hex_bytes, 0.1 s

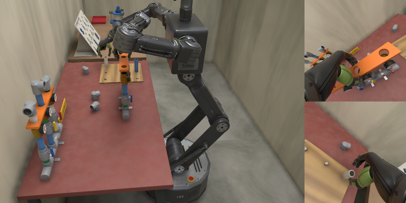R -328 820 1772, 0 100 -1, -98 0 -17, 43, tips 15 18 124, 24 76 126, 6 75 125, -10 40 66, -22 39 59. L -142 611 1313, 1 100 2, 100 -1 10, 42, tips 15 -19 124, 23 -76 126, 7 -76 125, -10 -43 56, -22 -42 51. Base. Camera 1702, 1 57 82, 100 -2 0

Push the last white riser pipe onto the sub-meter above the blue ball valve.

7F97F981F8008008008F280080080080080080080080080080080080080080080080380281D7F77F37FFB71800800800800800800800800800800800800800800800800800800
